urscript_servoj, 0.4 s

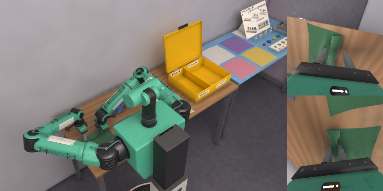R joints 93 6 -115 100 71 -67 10, 525 64 25, 26 1 -96, -96 -1 -26, 20. L joints 94 42 -113 107 91 -71 -26, 533 198 49, -7 -1 -100, 100 1 -7, 55. Torso joints 613. Base. Camera -689 591 1519, 59 -44 -67, -61 -79 -1
servoj([1.6181, 0.1101, -2.0062, 1.7526, 1.2426, -1.1617, 0.1800]) # right
rq_move(209) # right
servoj([1.6450, 0.7350, -1.9735, 1.8686, 1.5919, -1.2379, -0.4570]) # left
rq_move(128) # left
set_torso([0.613])
set_base([0.000, 0.000, 0.0000])

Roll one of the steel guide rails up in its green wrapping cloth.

servoj([1.6282, 0.0568, -2.1026, 1.8543, 0.9148, -1.2261, 0.4708]) # right
rq_move(255) # right
servoj([1.5972, 0.6572, -1.9571, 1.6633, 1.8307, -1.3675, -0.6367]) # left
set_torso([0.620])
set_base([0.000, 0.000, 0.0003])
